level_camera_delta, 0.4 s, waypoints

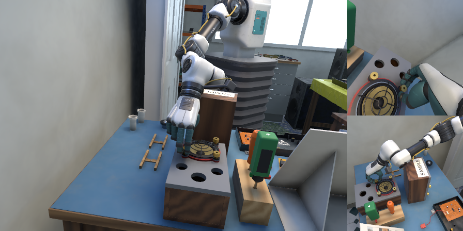R 56 318 577, -1 100 1, -31 1 -95, 16, tips 15 32 123, 24 63 125, 6 63 125, -10 42 60, -22 41 54. Base. Camera 456, 2 36 93, 100 -7 0

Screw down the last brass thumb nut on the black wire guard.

R498501499499432499501t500498501i500500500m500500500r500499505l501499504 B500500500
